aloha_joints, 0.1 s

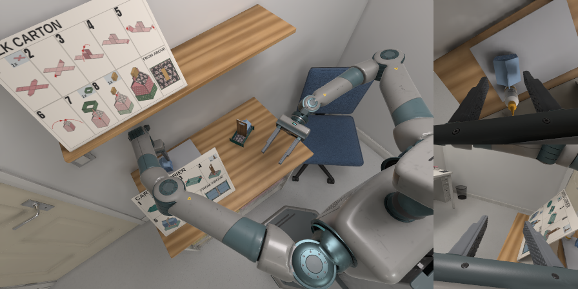R joints 87 45 -101 128 -30 21 -75, 401 48 309, -25 93 -27, 97 26 0, 70. L joints 90 34 -109 41 -75 77 -15, 779 455 124, 0 0 -100, -34 -94 0, 69. Torso joints 787. Base. Camera 182 366 1100, 44 -18 -88, -56 -82 -11
[1.568, 0.595, -1.903, 0.713, -1.312, 1.348, -0.262, 0.54, 1.524, 0.784, -1.770, 2.239, -0.522, 0.368, -1.303, 0.55, 0.787, 0.000, 0.000, 0.000]

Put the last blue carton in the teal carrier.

[1.501, 0.558, -1.899, 0.656, -1.317, 1.300, -0.278, 0.51, 1.524, 0.784, -1.770, 2.238, -0.522, 0.369, -1.303, 0.55, 0.787, 0.000, 0.000, -0.001]
